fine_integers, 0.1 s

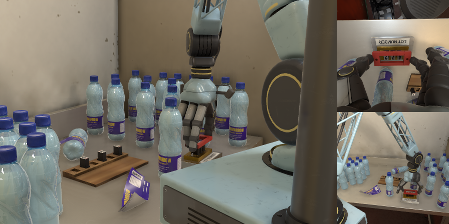R 541 -212 81, -1 1 -100, -32 95 2, 98, tips 0 -64 176, 30 94 177, 0 57 178, -30 94 176. Camera -251 572 395, 75 -63 -21, -64 -77 1
54149,-21165,8130,5056,-30913,-235,9779,0,-6403,17592,3035,9420,17669,0,5706,17825,-3034,9443,17619

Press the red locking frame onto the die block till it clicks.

54164,-21110,8145,5119,-30881,-326,8307,0,-4420,17571,3034,9414,17675,0,2870,17523,-3034,9436,17625
